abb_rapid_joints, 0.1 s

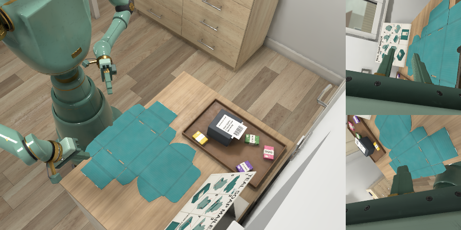R joints 91 64 -99 77 -73 68 14, 545 -367 1080, 29 54 -79, -45 -65 -61, 0. L joints 19 28 -73 115 -39 -40 -1, 366 -48 984, 74 -66 -15, -16 4 -99, 36. Torso joints 428. Base. Camera 1039 -605 2061, -29 46 -84, 83 56 2
T_ROB_R: MoveAbsJ [91.0,64.3,-98.5,76.5,-73.2,67.7,13.6], vmax, fine, tool0;
T_ROB_R: g_MoveTo 0.0;
T_ROB_L: MoveAbsJ [18.7,28.2,-73.3,115.1,-39.0,-40.2,-1.1], vmax, fine, tool0;
T_ROB_L: g_MoveTo 35.7;
Set_torso [428.0];
Set_base [0.0,0.0,0.0];

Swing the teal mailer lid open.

T_ROB_R: MoveAbsJ [90.8,65.4,-96.5,78.0,-74.6,68.3,14.4], vmax, fine, tool0;
T_ROB_L: MoveAbsJ [17.5,27.9,-71.7,115.9,-38.7,-39.5,-3.5], vmax, fine, tool0;
Set_torso [403.8];
Set_base [0.1,0.1,0.0];
